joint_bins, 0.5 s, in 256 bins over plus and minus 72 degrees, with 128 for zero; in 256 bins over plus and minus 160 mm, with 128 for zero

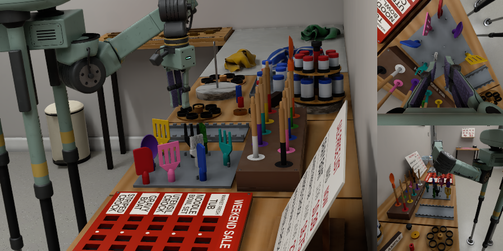R joints -40 112 68 123 60 95 45, 537 -169 200, -1 1 -100, -73 69 1, 19. Torso joints 614. Base. Camera 757 -1766 655, -12 94 -31, 99 10 -8

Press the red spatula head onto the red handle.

159 124 136 138 136 120 110 40 129 128 128 128
